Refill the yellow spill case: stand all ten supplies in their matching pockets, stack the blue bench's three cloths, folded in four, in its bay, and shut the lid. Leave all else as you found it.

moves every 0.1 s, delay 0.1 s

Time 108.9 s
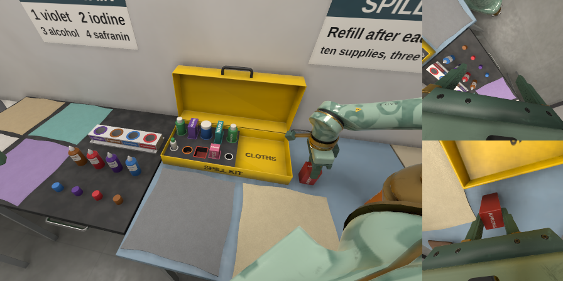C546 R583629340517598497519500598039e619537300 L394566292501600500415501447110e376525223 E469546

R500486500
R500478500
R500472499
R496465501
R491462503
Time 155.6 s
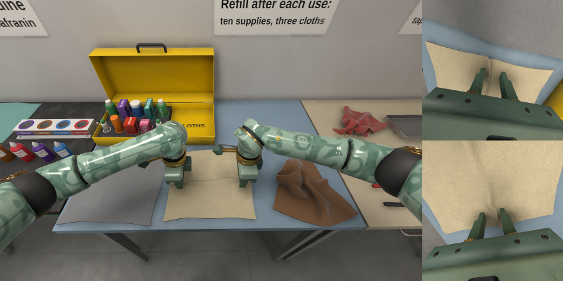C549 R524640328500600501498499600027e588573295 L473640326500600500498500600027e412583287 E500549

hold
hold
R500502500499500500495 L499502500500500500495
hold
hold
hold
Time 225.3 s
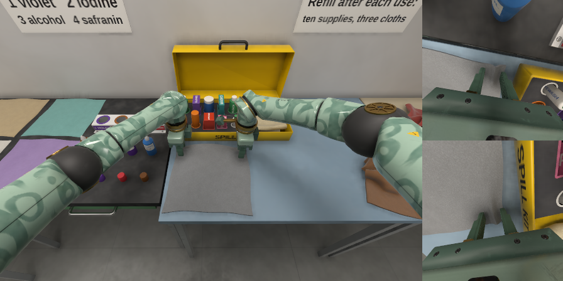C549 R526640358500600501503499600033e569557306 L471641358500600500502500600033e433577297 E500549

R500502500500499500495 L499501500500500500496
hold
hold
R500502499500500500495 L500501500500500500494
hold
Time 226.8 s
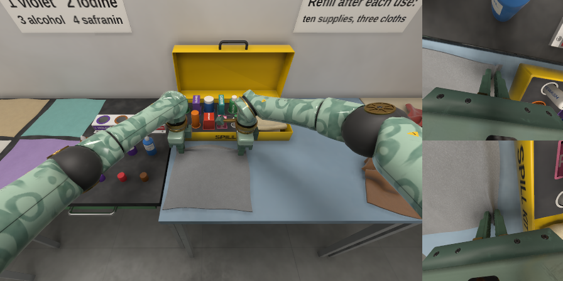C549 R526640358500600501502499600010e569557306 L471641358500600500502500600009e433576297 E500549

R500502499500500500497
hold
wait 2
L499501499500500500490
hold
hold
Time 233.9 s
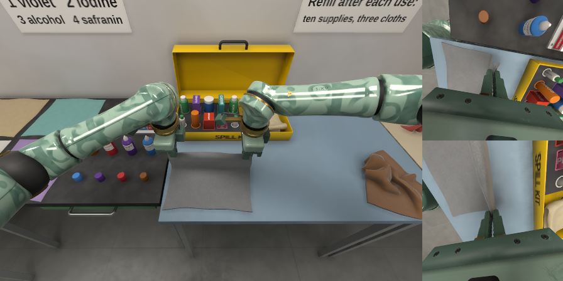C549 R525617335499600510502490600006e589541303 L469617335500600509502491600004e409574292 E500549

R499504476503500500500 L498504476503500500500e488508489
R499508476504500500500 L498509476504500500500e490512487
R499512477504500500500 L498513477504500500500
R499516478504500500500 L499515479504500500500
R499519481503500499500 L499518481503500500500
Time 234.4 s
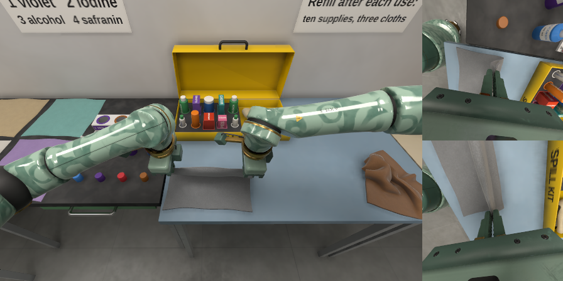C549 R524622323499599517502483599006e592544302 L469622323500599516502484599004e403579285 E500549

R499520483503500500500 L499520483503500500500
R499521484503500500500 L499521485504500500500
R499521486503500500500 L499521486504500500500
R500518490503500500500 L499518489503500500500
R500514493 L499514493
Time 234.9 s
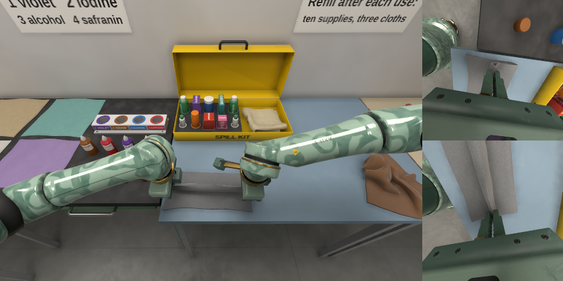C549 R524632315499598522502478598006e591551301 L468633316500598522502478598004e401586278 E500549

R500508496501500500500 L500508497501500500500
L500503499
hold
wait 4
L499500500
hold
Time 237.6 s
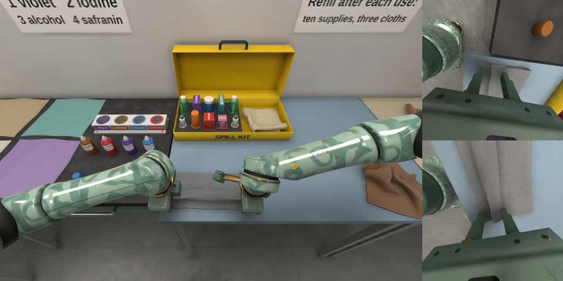C549 R524636309499599517502483599038e591554301 L468637309500599516502484599038e400588275 E500549

R500499487495500500500 L500499488495500500500
R500497488495500500504 L500497488495500500504e500501499
R501494488495500500500 L500494488495500500500
R501491489496500500504 L500492489495500500504
R500488491496500500500 L499488491495500500500
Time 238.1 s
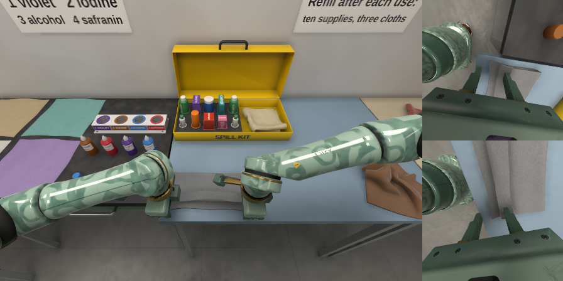C549 R524634302499600508502492600052e592553301 L468635303500600508502492600052e400587276 E500549

R500485494495500499500 L500485493495500500500
R500483497495500499500 L500483496496500500500
R500484498495500500500 L500484499496500500500
R500490499 L499490500497500501500
R500497500499500500503 L500497500498500501503
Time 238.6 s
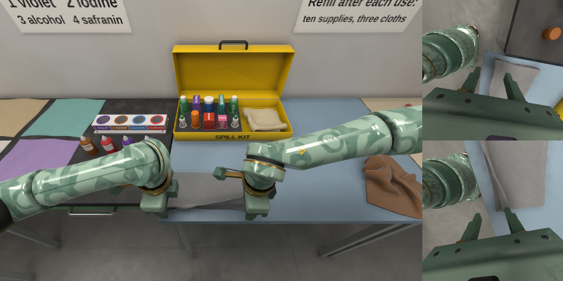C549 R524627301500600501502499600052e593549301 L468627301500600501502499600052e399582280 E500549

hold
R500500499
hold
hold
hold
R498499501500497500500 L498498500
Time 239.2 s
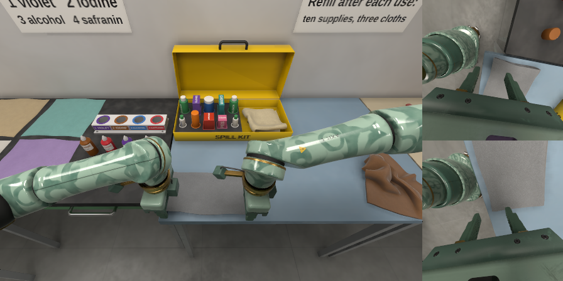C549 R524627301500600500502500600055e593549301 L468627301500600500502500600055e399581281 E500549

R496499502500494500500 L497497500500499500500
R493499504500491500500 L495496501
R492499505500488500500 L495496502500498500497
R491499505500486500500 L494495502
R491499505500484500500 L493494502500498500500
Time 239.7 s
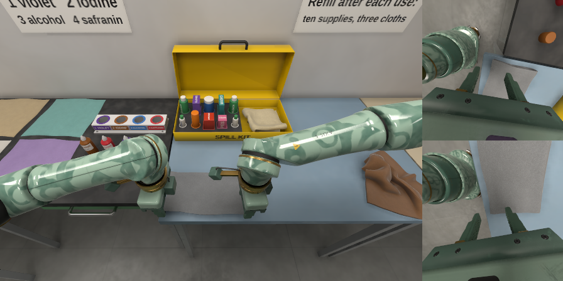C549 R521626302500600500486500599055e589547303 L466626302500600500500500600052e397580281 E500549

R490499506500484500500 L492494503500498500500
R489499506500483500500 L492494503500498500500
R489498506500483500500 L493494503500498500500
R490498506500484501500 L492494503500498500500
R490499506500484501500 L492494502500498500500
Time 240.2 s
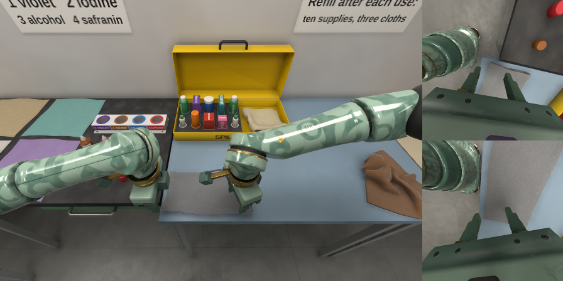C549 R516626306500600500457500590055e583544305 L462623303500600500496500600052e394577280 E500549

R490499506500483500503 L493494502500498500500
R489498506500483500500 L492494502500498500500
R489498506500484500500 L492494503500498500500
R490499505500484500500 L492494503500498500500
R490499506500484500500 L492494503500498500497
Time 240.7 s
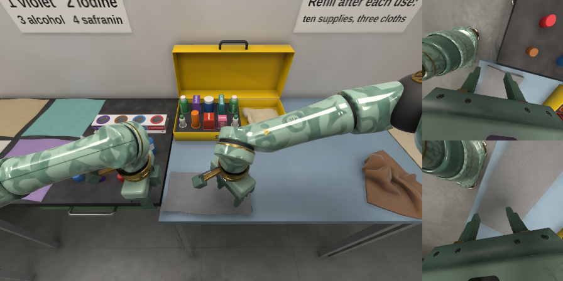C549 R510625309500600500432500574058e576542307 L458620305500600500493500600052e390574279 E500549

R490500506500483500500 L493495503500498500500e495498496
R490500506500483500500 L493495503500498500500e496499497
R490502506500484501500 L493496503500497500500
R491503506500484501500 L494496503500497500500
R492504506500484500500 L495496503500497500500
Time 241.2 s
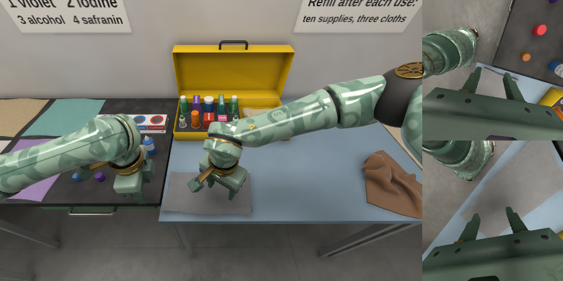C549 R505626312500600500413500550058e570541308 L454617307500600500488500599049e388572278 E500549

R491504506500483500500 L495497503500497500497
R491505505500483500500 L495497504
R492505505500484500503 L495497504500498500500
R492506505500485500500 L495497503500497500500
R493506505500486501500 L496497503
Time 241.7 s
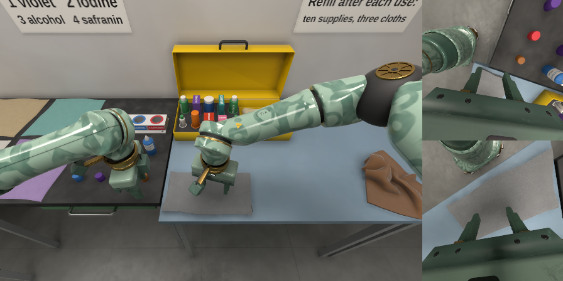C549 R500629315500600500402500521061e564542309 L451616309500600500484500599046e386570277 E500549

R494507504500488501500 L497498502500498500500
R496509503500491500500 L498498501
R497512502500493500500 L498499501
R497513501500496500500
R499509500500498500500
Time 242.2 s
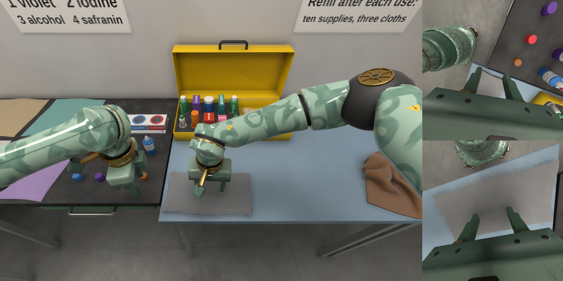C549 R498634317500600499400500503061e560545309 L450615310500600500481500598046e386570277 E500549

hold
hold
hold
R500502500
R500505500500501500500
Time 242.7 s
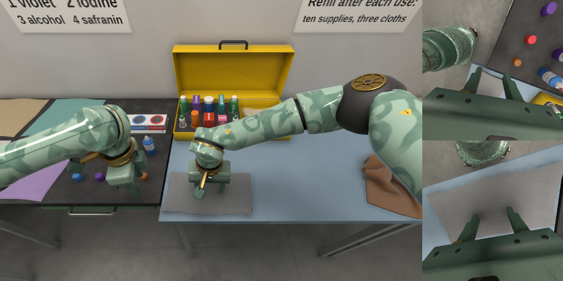C549 R497636317500600500400500502061e560546309 L450615310500600500481500598046e386570277 E500549

R500507499
R500508499501502500500
R500507500
R500506500500501500497
R500505500
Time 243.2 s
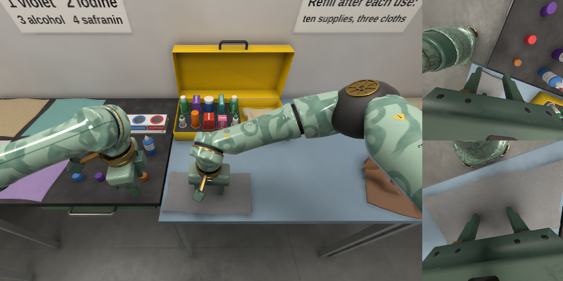C549 R497639317500600500400500504058e559548309 L450615310500600500481500598046e386570277 E500549

hold
hold
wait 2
R501504499500500500496
hold
hold
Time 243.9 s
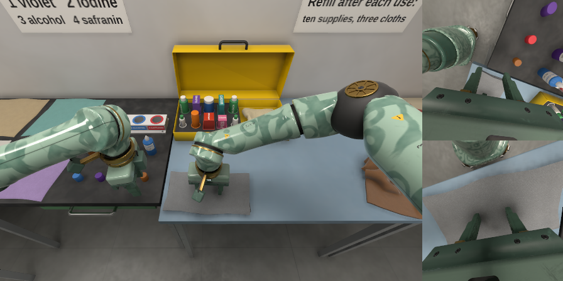C549 R497639317500600500400500504054e559548308 L450615310500600500481500598046e386570277 E500549

hold
R501504499500500500493
hold
hold
hold
R501504499499500500494
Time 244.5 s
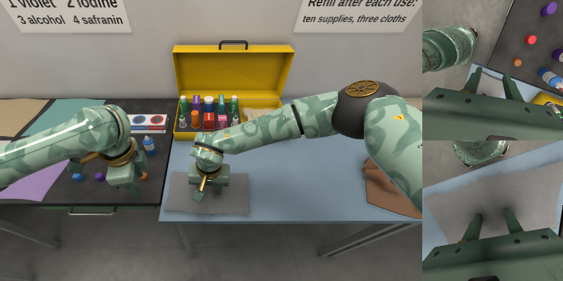C549 R497639317499600500400499504048e560548308 L450615310500600500481500598046e386570277 E500549

hold
hold
hold
R501504499500500499493
hold
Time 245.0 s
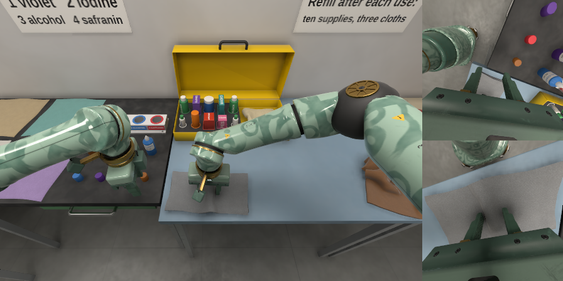C549 R497639317499600500400499504035e559548308 L450615310500600500481500598046e386570277 E500549

R501504500500500500500
hold
R501504499500500500494
hold
hold
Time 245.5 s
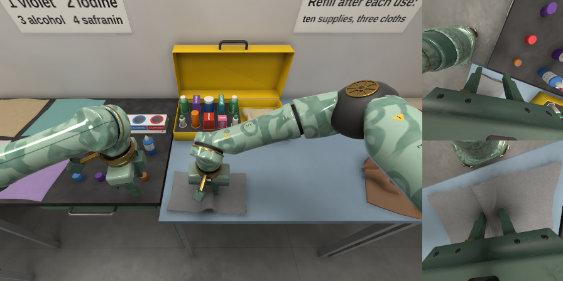C549 R497639317500600500400500504030e559548308 L450615310500600500481500598046e386570277 E500549

hold
R501504499500500500494
hold
hold
hold
R501504499499500500493
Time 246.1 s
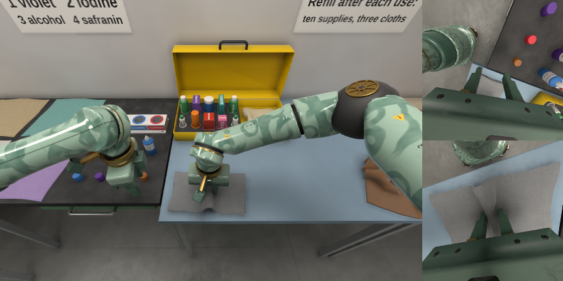C549 R497639317499600501400499504025e560548308 L450615310500600500481500598046e386570277 E500549

hold
hold
hold
R501504499500500500493
hold
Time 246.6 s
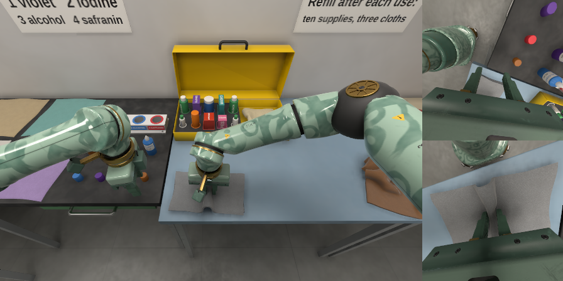C549 R497639317499600500400499504014e560548308 L450615310500600500481500598046e386570277 E500549

hold
hold
R501504499500500499493
hold
hold
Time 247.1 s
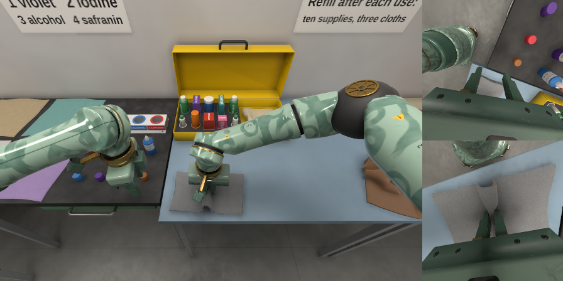C549 R497639317500600501400500504011e559548308 L450615310500600500481500598046e386570277 E500549

hold
R501504499499501500495
hold
hold
R501504499500500500500
hold
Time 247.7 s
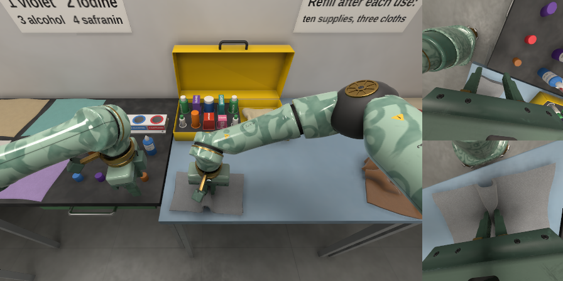C549 R497639317500600500400500505010e559548308 L450615310500600500481500598046e386570277 E500549

hold
R501498499
R501491500
R500483500
R500476500
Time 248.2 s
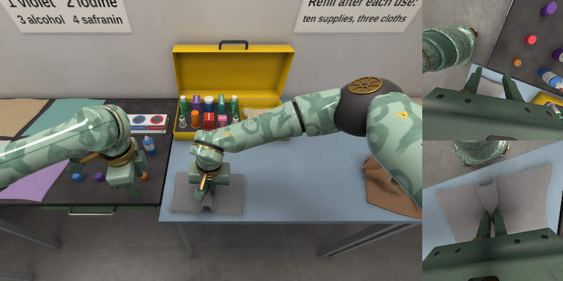C549 R497635317500600500400500505009e560545308 L450615310500600499481501598046e386570277 E500549

R500472499
R500471500
R501472501
R501472501
R500472501
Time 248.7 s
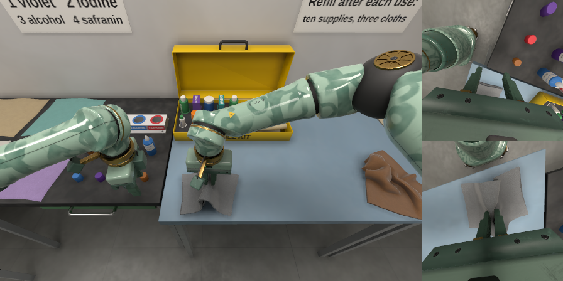C549 R497619318500600500400500505009e563535309 L450615310500600500481501598046e386570277 E500549

R500473501
R501473503
R502473504
R502475505
R501477505
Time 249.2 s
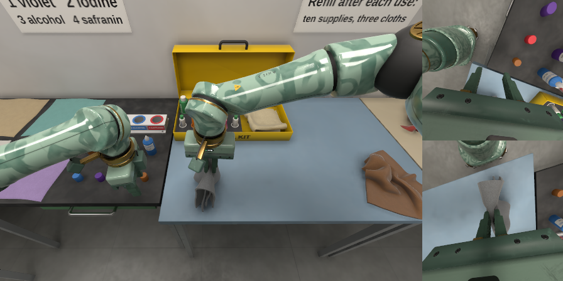C549 R498607320500600500400500505009e565526308 L450615310500600500481501598046e386570277 E500549

R501481505
R501486503
R501492502
hold
hold
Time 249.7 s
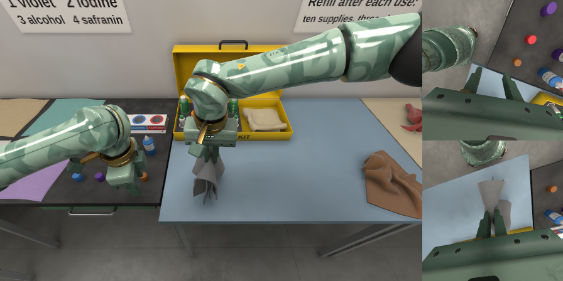C549 R498601321500600500400500505009e566523307 L450615310500600500481501598046e386570277 E500549

hold
hold
hold
hold
hold
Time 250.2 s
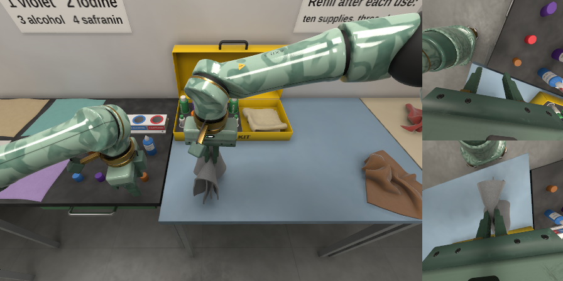C549 R498601321500600500400500505009e566523307 L450615310500600500481501598046e386570277 E500549

hold
hold
hold
hold
hold
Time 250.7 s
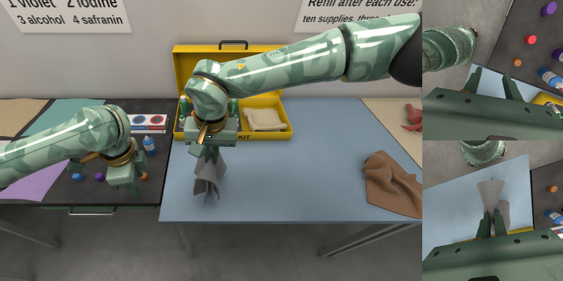C549 R498601321500600500400500505009e566523307 L450615310500600500481501598046e386570277 E500549

hold
hold
hold
hold
hold
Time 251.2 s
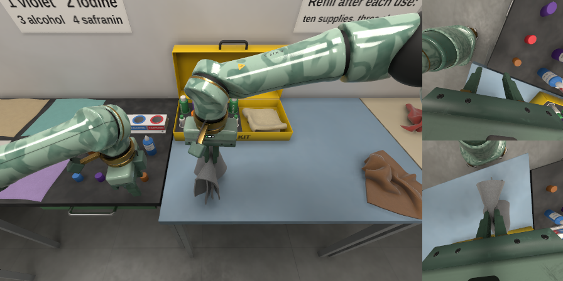C549 R498601321500600500400500505009e566523307 L450615310500600500481501598046e386570277 E500549

hold
hold
hold
hold
hold
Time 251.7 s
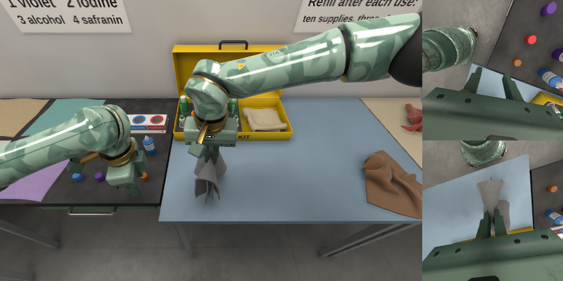C549 R498601321500600500400500505009e566523307 L450615310500600500481501598046e386570277 E500549

hold
hold
hold
hold
hold
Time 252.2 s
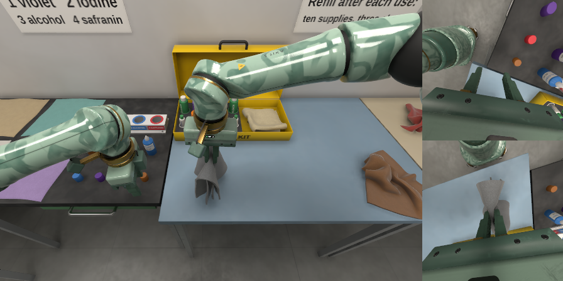C549 R498601321500600500400500505009e566523307 L450615310500600500481501598046e386570277 E500549

hold
hold
hold
B500498502
B501492511
B502483524
